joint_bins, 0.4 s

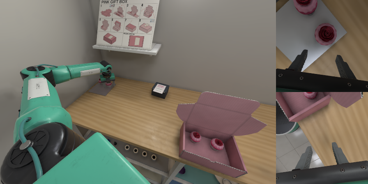R joints 84 57 -76 104 94 -92 -44, 579 -289 163, 2 15 -99, 100 2 2, 51. L joints 100 82 -113 81 -100 70 -119, 532 726 55, 13 23 -97, 86 -51 -1, 72. Torso joints 631. Base. Head 39 38. Camera 121 56 574, 60 50 -62, 63 -77 0

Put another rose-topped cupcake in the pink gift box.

128 128 128 128 128 128 128 117 118 115 129 96 141 117 108 167 128 128 128 128 128 128
